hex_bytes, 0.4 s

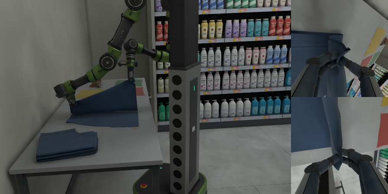R -119 410 1729, -7 97 24, -6 -24 97, 0, tips 0 -6 141, 12 8 144, -12 9 145. L -515 546 1696, 9 80 59, -11 -58 81, 0, tips 0 7 142, 12 -8 144, -12 -9 145. Base. Camera 1452, -1 30 95, 100 4 0

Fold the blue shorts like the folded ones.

800800800800800800FFF8008008008008008008008008008008077F98058027F8FFF800800800800800800800800800800800800
